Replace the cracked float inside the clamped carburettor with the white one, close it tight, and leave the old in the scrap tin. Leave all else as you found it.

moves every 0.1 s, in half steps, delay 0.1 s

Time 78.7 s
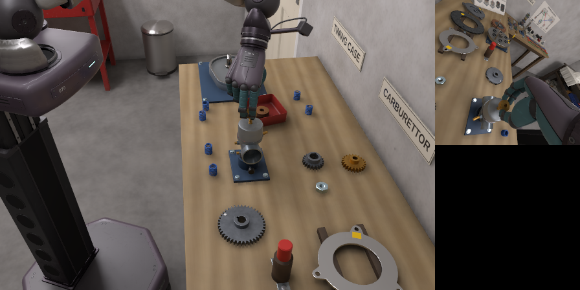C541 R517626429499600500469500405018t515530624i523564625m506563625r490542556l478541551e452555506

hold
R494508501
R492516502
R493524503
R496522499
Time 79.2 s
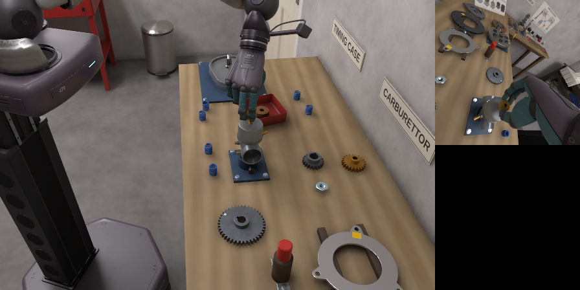C541 R517628430500600500469500405018t515530624i523564625m506563625r490542556l478541551e452556506

R497514498
R497506498
hold
hold
R497500498501526498500t500516495i499493498m500492497r500501499l500501499
R498500499501558498500t500517495i499492498
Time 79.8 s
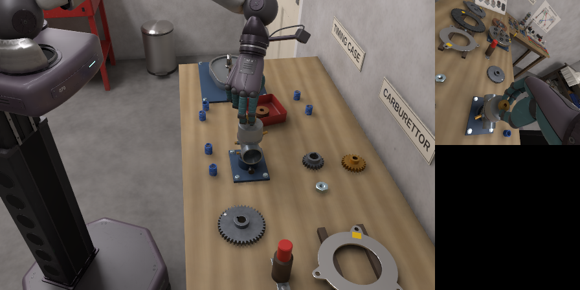C541 R517631430500600500469500405018t516530624i524564625m506562625r490542556l478541551e452558506

R498500499501598498500
R498500499500624500500
R498500499502642501500
R498500499502648501500
R498500499502650501500e565474361
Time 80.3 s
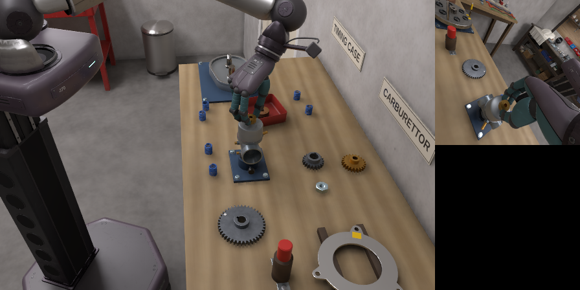C541 R517631430501600499416500446017t514531624i524564625m506562625r490543556l478542550e464563492

R498500499502650501500e545440358
R498498499503650499500e528414358
R500498500503650499500e509416380
R500498500503652499500
R500498500503652499500
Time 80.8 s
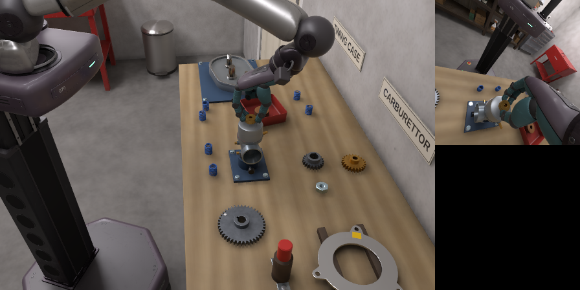C541 R517631430500600499414501552017t514530624i524563625m506562625r490543556l478542550e473551464

R500498500503650499500
R498498499501650498500t503517495m500492496
R498498499501650498500
R498498499501650498500
R498498499501650498500
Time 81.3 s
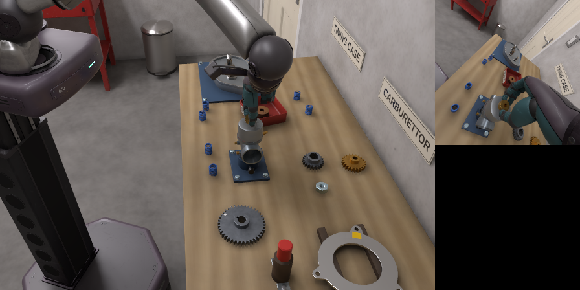C541 R517631429500600500510500600017t515530624i524564625m506562625r490543556l478542550e469537460

R497498498500650500500e444446575
R496498499500650500500
R496498499498648499500
R496498499498644499500e429474602
R496498499498638499500
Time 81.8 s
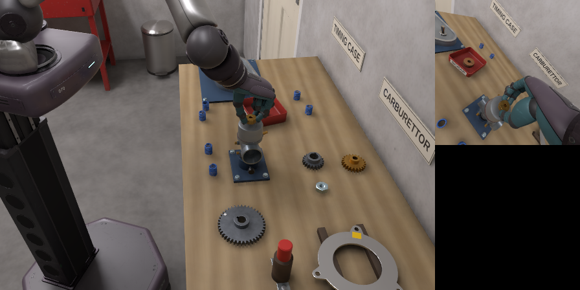C541 R517631429499600501594500535018t515530625i524563625m506562624r490543556l478542550e457526475

R496498499498618499500e444492578
R496498499498594499500e457494551
R497498501497562501500t502512497i499496499m500495499
R499498502497516501500t500502500i500498500m500498500e491500511
R502500501498474499500t500498500i500501500m500501500
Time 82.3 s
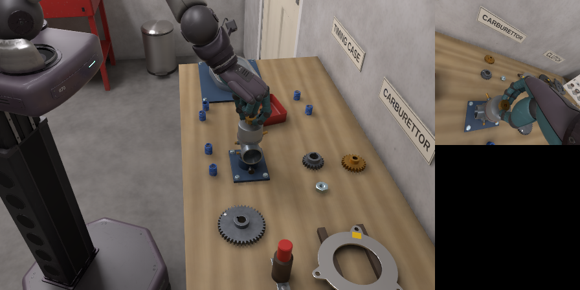C541 R517631429499600501588501453018t515530624i524564625m506563625r490543556l478542550e446523489

R502500501498434499500t500496500i500503500m500503499e526516486
R500498500498406499500t500492500i500506500m500506500r500500501l500500501
R500494500499384497500i500507500m500507500r500498504l500498504e554520442
R499492497501368498500i500503500r500497505l501498506
R499492497501358498500t501499500r500498506l501499503
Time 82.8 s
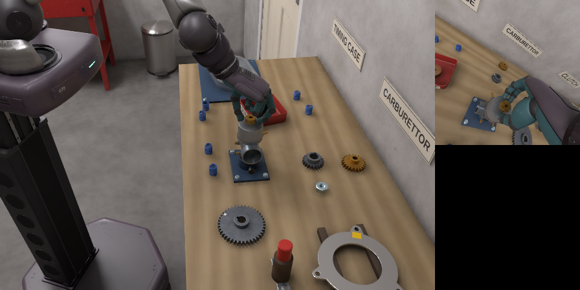C541 R517631430499600499600501499031t514523625i524570625m506569625r490542557l478542552e451525484

R497496498501352498500l501498503e570538404
R494496498503350499500l501498503
R492498497502350501500r500500502l500499504
R493498496502350501500r500500502l500500502
R496498495502350501500r500500502
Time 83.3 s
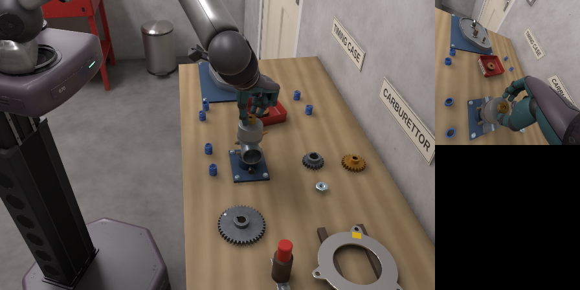C541 R517631430501600499548500588034t515522625i524570625m506571625r490540563l479538558e465533466

R496498495501348503500r500500502l501500501
R495498497501350503500
R497500498499350502500e524564511
R497500498500352500500
R498498499500350500500
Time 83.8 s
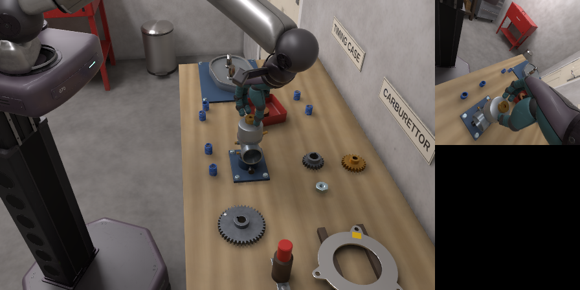C541 R517631430501600500433501574034t515522625i524570625m506571625r490540566l479539560e473548461

R498498499499350502500
R498498499499350502500e478518593
R498498499497350501500e462508614
R497500501499350502500e441520641
R497498501498350499500e427546660
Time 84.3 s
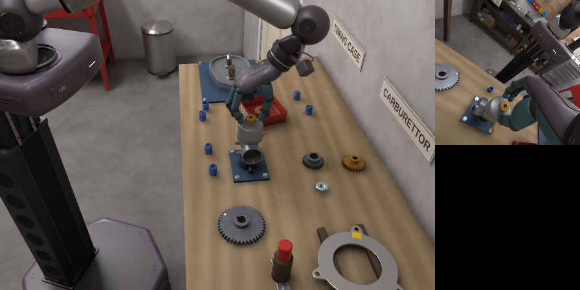C541 R517631430500600501404501473034t515522625i524570625m506571625r490540566l479539560e467551482

R498496499498350499500e413546656
R499492497497350498500e400526638
R499492497497350498500e403482601
R498494496497350498500
R498496496498356496500t500506499i500496500m500496500
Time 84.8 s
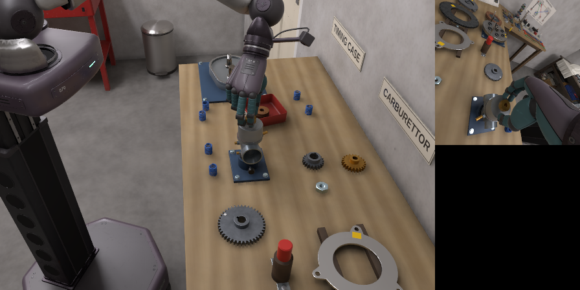C541 R517631430499600501482501402034t515522625i524570625m506571625r490540566l479539560e449552507

R495500497498376496500
R495500497498406496500t500506500i500496500m500496500
R496498499498444496500i500496500m500496500
Rt500503500i500496500m500496500
R497498501t500499500i500495500m500496500
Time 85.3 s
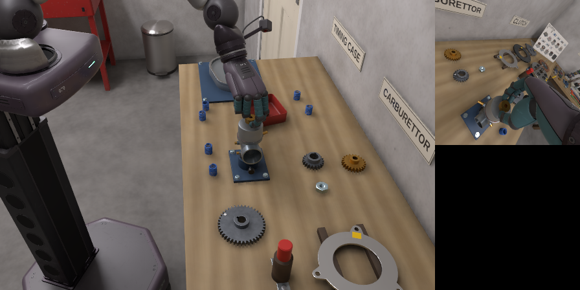C541 R517631430499600500553501415023t515528625i524565625m506566625r490540566l479539560e444531500

Ri500495500m500496500
Rt500505499i499498500m500499500
Rt501512497i499496498m500497498r500500498l500501498
R496498499500520500500t501518495i498493497m500494497r500500497l501500497
R497498498500546500500m500493497l501500497
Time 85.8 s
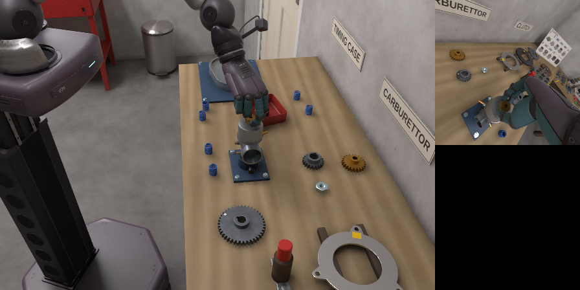C541 R517631430500600500552500415018t515530624i524563625m506564625r490540564l479539558e444532501

R498498499500584500500t501516495i498491497m500492497r500500497l501500497
R498498499500616500500r500500497
R498498499500638500500l500500498
R497498498500646500500r500500497l500500498
R497498498499650502500
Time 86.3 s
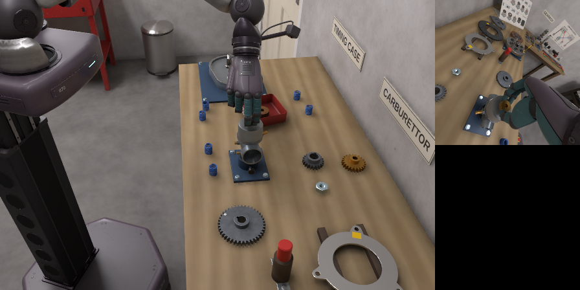C541 R517631430501600500473501404018t514530624i523563625m506564625r490540560l479539555e451558507

R497498498499650502500r500501497l500501498
R496498499502650501500
R496498499502650501500
R496498499504650501500r500501499l500501499e569478361
R496498499504650501500e552440355
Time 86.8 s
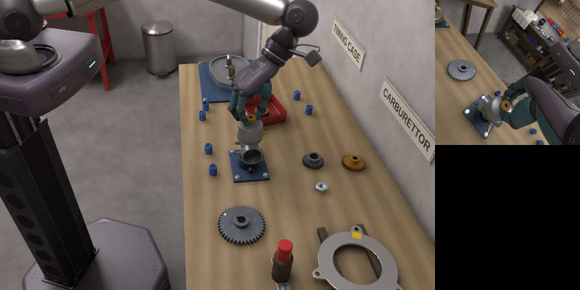C541 R517631429501600499404500471018t515530624i523563625m506563625r490541558l479540553e467564489

R496496499503650499500e532416359
R497496501503650499500i499492498r499501499l500501499e513412375
R497496501503650499500
R499496502503650499500
R499496502502650501500
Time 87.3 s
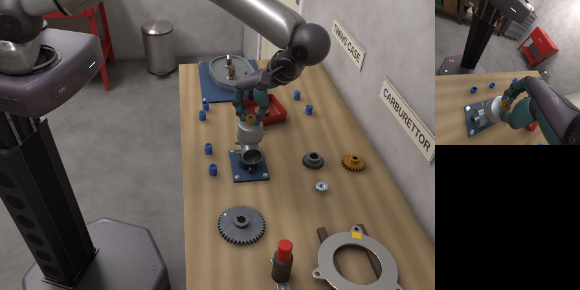C541 R517631429500600499432501573018t515530624i524562625m506563624r490542556l478542551e473549462

R499496502502650501500
R499496502500650500500
R499496502501650498500
R499496502499650497500
R498496499499650497500
